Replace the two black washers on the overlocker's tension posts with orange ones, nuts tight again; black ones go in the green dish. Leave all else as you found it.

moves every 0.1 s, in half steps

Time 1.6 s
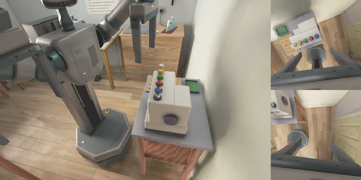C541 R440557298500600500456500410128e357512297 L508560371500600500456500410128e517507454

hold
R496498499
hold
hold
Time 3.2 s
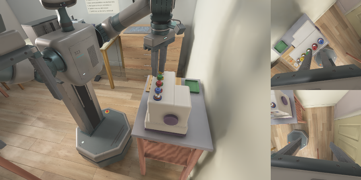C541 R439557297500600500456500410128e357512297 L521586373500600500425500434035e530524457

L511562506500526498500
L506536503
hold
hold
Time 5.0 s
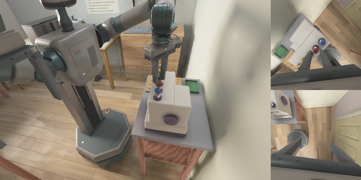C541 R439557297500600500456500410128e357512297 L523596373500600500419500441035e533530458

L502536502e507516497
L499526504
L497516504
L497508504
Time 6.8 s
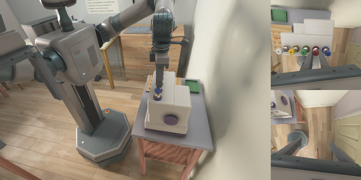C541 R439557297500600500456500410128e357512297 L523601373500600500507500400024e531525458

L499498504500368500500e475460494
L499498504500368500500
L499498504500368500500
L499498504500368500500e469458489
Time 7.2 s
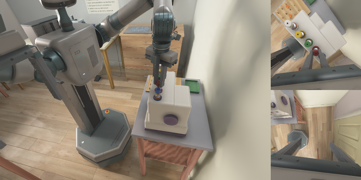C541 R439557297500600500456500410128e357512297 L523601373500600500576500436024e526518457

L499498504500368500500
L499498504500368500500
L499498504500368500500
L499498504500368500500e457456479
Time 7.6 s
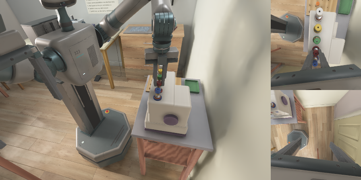C541 R439557297500600500456500410128e357512297 L523601373500600500599500510024e520510455

L499498504500368500500
L499498504500368500500
L499498504502368500500
L499498504502368500500e444462469
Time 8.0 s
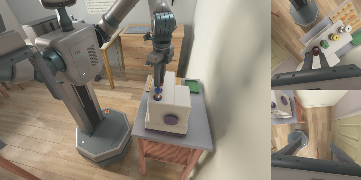C541 R439557297500600500456500410128e357512297 L523601373500600500562500579024e512502452

L499498504500368500500
L499498504500368500500
L499498504502368500500
L499498504502368500500
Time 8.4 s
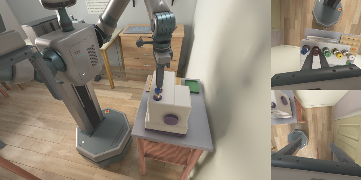C541 R439557297500600500456500410128e357512297 L523601373500600499486500599024e502495447

L499498504502370500500
L499498504502370500500e445482461
L499498504502384500510e475494478
L497498504502456500508e542520517
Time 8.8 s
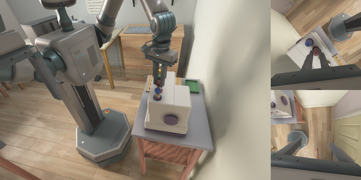C541 R439557296500600500456500410128e357512297 L523601373500600499421500561034e493491442

L497498504502540500500e605552553
L501498504500600500500e632576565
L506498503498622500500
L504496503498628500500
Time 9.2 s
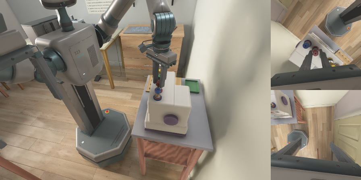C541 R439557297500600500456500410128e357512297 L523601374499600500450500587032e511501452

L498496500500628500500
L496496501500628500500
L498498502500628500500
L501500504498630500500
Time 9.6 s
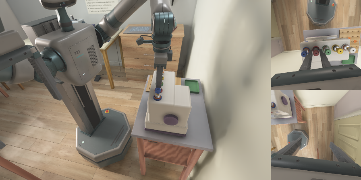C541 R439557296500600500456500410128e357512297 L523601373500600500526500597032e520510455

L501500504498630500500
L499500504500628500500e534544505
L497498504500628500500
L498498502500628500500
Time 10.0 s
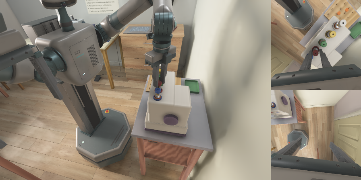C541 R439557297500600500456500410128e357512297 L523601373500600500587500550032e526517457

L498498502500630500500
L499498504500630500500e522542499
L499500504500630500500
L499500504500628500500
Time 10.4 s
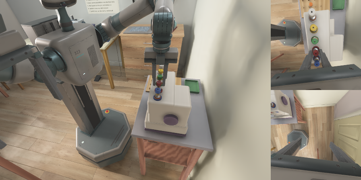C541 R439557297500600500456500410128e357512297 L523601373500600500596500473032e531525458

L500498502500628500500e517536496
L500498502500628500500
L500498502500630500500
L497500504500630500500
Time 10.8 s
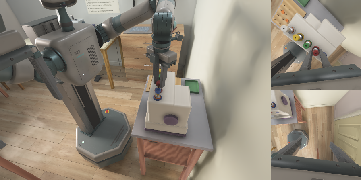C541 R439557297500600500456500410128e357512297 L523601373500600500550500413032e534531458

L499500504500630500500e513534494
L499498504500626500500e507518497
L500498502500624500500
L498498502500626500500
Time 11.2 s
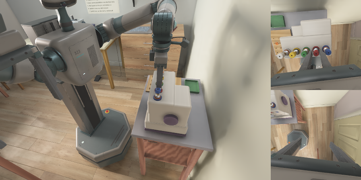C541 R439557297500600500456500410128e357512297 L523601373500600500475500403032e536535458

L498498502500628500500e507526493
L499500504500628500500
L499498504500624500500
L497498504500590500500
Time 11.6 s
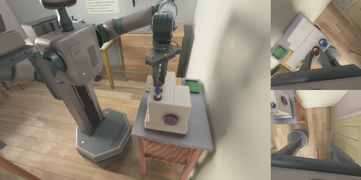C541 R439557297500600500456500410128e357512297 L523601373500600500414500448032e537540457

L498498502500548498500
hold
L498498502500504500500
hold
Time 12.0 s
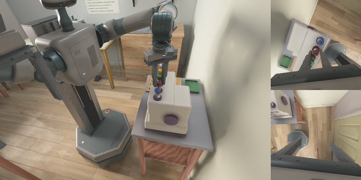C541 R439557297500600500456500410128e357512297 L523601373500600500405500468032e537541457

L499498504
L499498504500494500487
L499498504500460500500
L500498502500420500500e494480501
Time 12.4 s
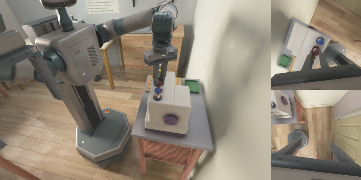C541 R439557297500600500456500410128e357512297 L523601373500600500408500461023e537541457

L500498502500388498500
L500498502500376498500
L499498504500372500500
L499498504500372498500e488470500
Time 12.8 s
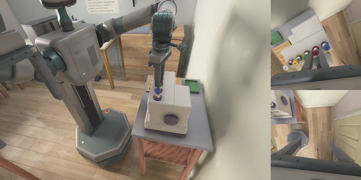C541 R439557297500600500456500410128e357512297 L523601373500600500455500411023e536537458

L499498504500372500500
L499498504500372500500
L499498504500372500500e484466496
L499498504500372500500
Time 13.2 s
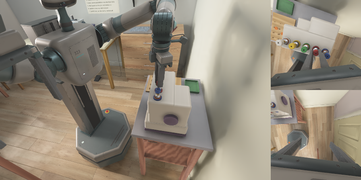C541 R439557297500600500456500410128e357512297 L523601373500600500530500405023e534531458

L499498504502372500500
L499498504502372500500e479464493
L499498504502370500500
L499498504502370500500
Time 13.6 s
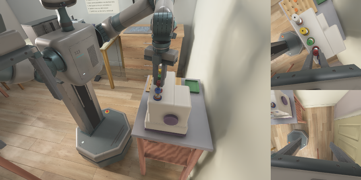C541 R439557297500600500456500410128e357512297 L523601373500600500589500454023e530524458

L499498504500372500500
L499498504500372500500e475462490
L499498504500372500500
L499498504500372500500e470458487
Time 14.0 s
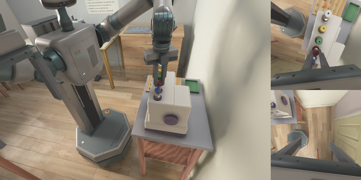C541 R439557297500600500456500410128e357512297 L523601373500600500596500530023e526517457

L499498504500372500500
L499498504500372500500
L499498504500372500500e462458484
L499498504500372500500
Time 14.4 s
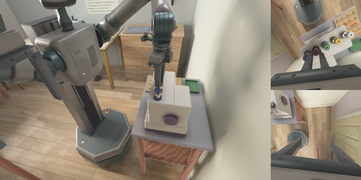C541 R439557297500600500456500410128e357512297 L523601373500600500547500588023e520510455

L499498504500372500500
L497498504500372500500
L497498504500372500500e449460474
L497498504500372500500
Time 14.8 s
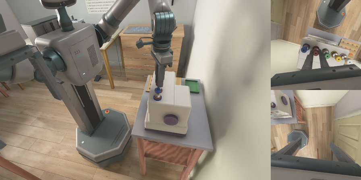C541 R439557297500600500456500410128e357512297 L523601373500600500472500596023e512502452

L497498504500372500500
L499498504500382500510
L497500504500450500509e507508497
L500498502500534500500e556542521
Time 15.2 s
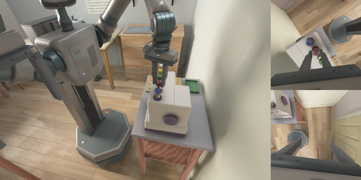C541 R439557296500600500456500410128e357512297 L523601373500600500419500559033e505497449

L502498502500596500500
L503498505500622500500
L502498502500628500500
L498498502500630500500
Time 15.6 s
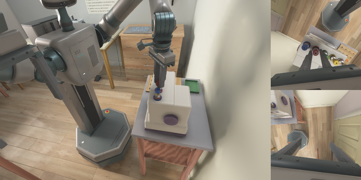C541 R439557297500600500456500410128e357512297 L523601373500600500471500596032e517506454

L498498502498628500500
L500498502498628500500
L499498504500628500500
L499498504500630500500
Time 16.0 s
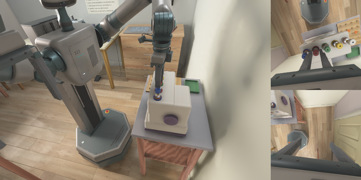C541 R439557297500600500456500410128e357512297 L523601373500600500547500588032e524514457

L499498504500630500500e528544502
L500500502500630500500
L500500502500628500500
L498498502500628500500
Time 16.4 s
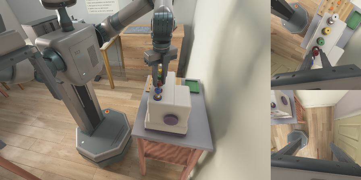C541 R439557297500600500456500410128e357512297 L523601373500600500596500529032e529522457

L499498504500628500500e522540499
L499498504500630500500
L499498504500630502500
L498500502500630502500e516538498
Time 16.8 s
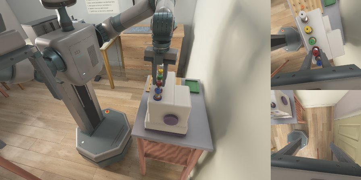C541 R439557297500600500456500410128e357512297 L523601373500600500588500452032e533529458

L500500502500628500500
L498498502500628500500
L497498504500628500500e507522493
L499498504500626500500
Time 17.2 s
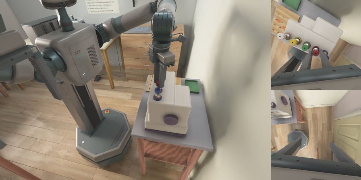C541 R439557297500600500456500410128e357512297 L523601373500600500529500404032e535534458

L499498504500626500500
L500500502500626500500e509528495
L500498502500628500500
L500500502500628500500
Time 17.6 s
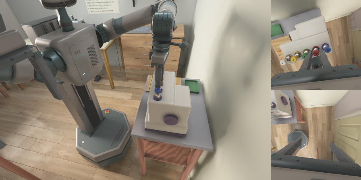C541 R439557297500600500456500410128e357512297 L523601373500600500454500411032e536538457

L497498504500630500500
L497498504500626500500e507526495
L500498502500594500500
L500498502500552500500
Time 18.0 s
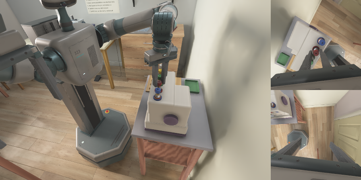C541 R439557297500600500456500410128e357512297 L523601373500600500407500464032e538543457

hold
L497498504
hold
L497498504498496500487
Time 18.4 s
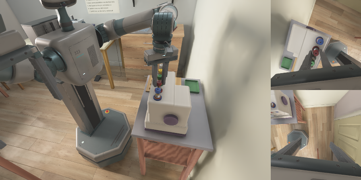C541 R439557297500600500456500410128e357512297 L523601373500600500404500472032e538543456

L500498502498464500500
L500498502500422500500
L500498502500390500500e492476499
L500498502500376500500
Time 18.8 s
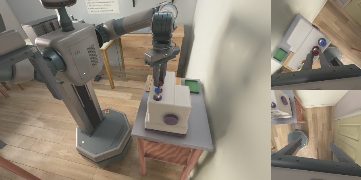C541 R439557297500600500456500410128e357512297 L523601373500600500421500439024e537541457

L500498502500372500495
L500498502500370500500
L500498502500370500500e488470498
L499498504500370500500
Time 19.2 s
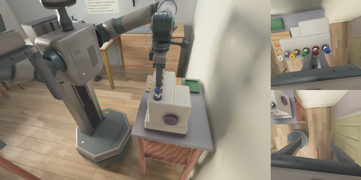C541 R439557297500600500456500410128e357512297 L523601373500600500486500401024e536536458

L499498504500370500500
L499498504500370500500e484466496
L499498504500370500500
L499498504500372500500
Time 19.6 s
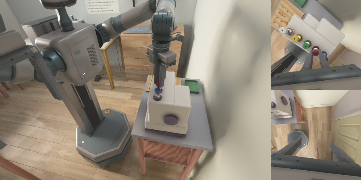C541 R439557297500600500456500410128e357512297 L523601373500600500561500421024e533530458

L499498504500372500500
L499498504500370500500e479464493
L499498504500370500500
L499498504500370500500
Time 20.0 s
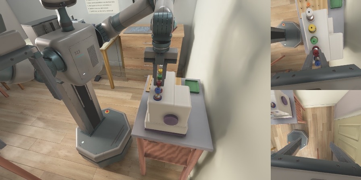C541 R439557297500600500456500410128e357512297 L523601373500600500599500487024e530523458

L499498504500370500500e475462490
L499498504500370500500
L499498504500370500500
L499498504500372500500e468458487
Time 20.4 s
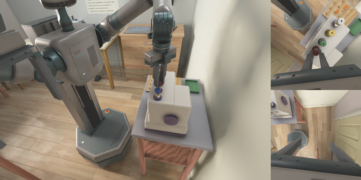C541 R439557297500600500456500410128e357512297 L523601373500600500579500561024e526516457

L499498504500372500500
L499498504500372500500
L499498504500370500500
L499498504500370500500e456458481
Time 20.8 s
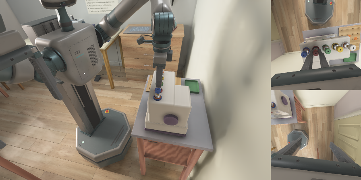C541 R439557297500600500456500410128e357512297 L523601373500600500513500599024e519509455

L499498504500370500500
L500498502500370500500
L500498502500370500500
L500498502500376500510
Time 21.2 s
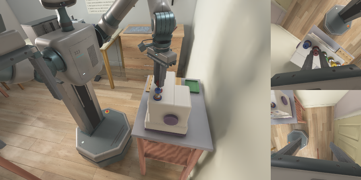C541 R439557297500600500456500410128e357512297 L523601373500600500439500579024e511501452

L498498502500442500508e487494490
L498498502500528500500e529524510
L499498504500592500500
L501498504500620500500
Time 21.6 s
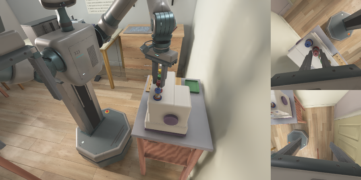C541 R439557296500600500456500410128e357512297 L523601373499600500435499576032e512502452

L501498504498628500500
L498498502498630500500
L498498502498630500500
L500498502500628500500
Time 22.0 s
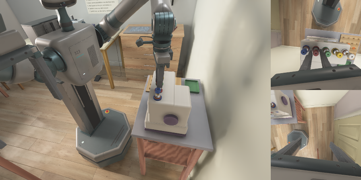C541 R439557297500600500456500410128e357512297 L523601373500600500508500600032e521511456

L499498504500628500500
L499498504500628500500e532544505
L499498504500630500500
L499498504500630500500
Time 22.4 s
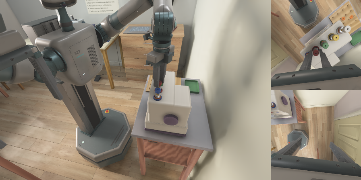C541 R439557297500600500456500410128e357512297 L523601373500600500576500565032e527518457

L500500502500630500500
L500500502500628500500e522540499
L498500502500628500500
L497498504500628500500
